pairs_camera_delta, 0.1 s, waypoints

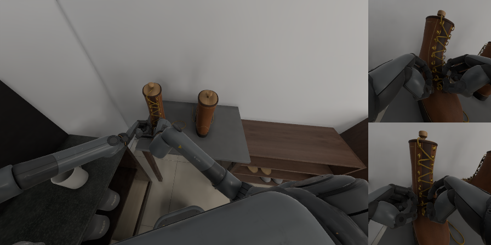R -144 29 666, -43 19 88, 38 -85 37, 0, tips 17 34 107, 25 59 109, 6 44 75, -13 40 66. L -179 36 679, 81 13 58, 19 86 -46, 0, tips 17 -38 108, 24 -50 109, 6 -44 68, -13 -41 60. Base. Camera 629, 0 -65 -76

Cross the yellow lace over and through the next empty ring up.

R: position x=+5 y=-2 z=-8 rotation rx=+0.0 ry=-0.4 rz=+0.3 grip=+1 thumb thumb_x=+0 thumb_y=-2 thumb_z=+0 index index_x=+0 index_y=+0 index_z=+0 middle middle_x=+0 middle_y=+0 middle_z=+0 ring ring_x=+0 ring_y=+0 ring_z=-1 | L: position x=-2 y=-1 z=-1 rotation rx=-0.1 ry=+0.1 rz=-0.5 grip=+1 thumb thumb_x=+2 thumb_y=-5 thumb_z=-3 index index_x=+0 index_y=+3 index_z=-2 middle middle_x=+0 middle_y=+0 middle_z=-1 ring ring_x=+0 ring_y=+0 ring_z=+0 | base forward=+0 left=+0 turn_left=+0.0
